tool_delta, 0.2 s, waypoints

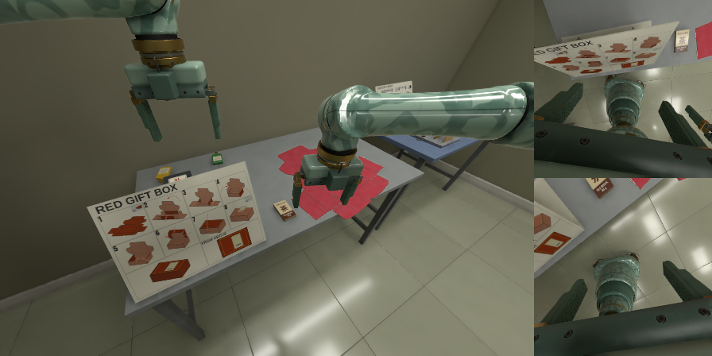R 129 319 293, -1 100 1, 100 1 9, 110. L -162 164 335, 0 100 0, 100 0 9, 110. Base. Camera 603, 0 65 76, 100 0 0

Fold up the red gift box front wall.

R501501501500500500500 L501501500500500500500 B508480506
